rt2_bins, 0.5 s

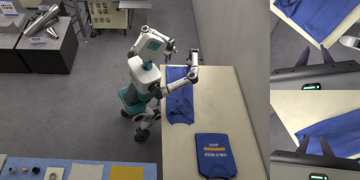R 526 -62 882, 0 -1 -100, -88 -48 1, 46. L 411 151 872, 0 0 -100, -94 -33 0, 46. Base. Camera -522 -1001 2446, 24 51 -83, 89 -45 -2

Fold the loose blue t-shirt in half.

0 156 148 122 128 128 184 163 117 111 122 129 128 200 164 128 128 128
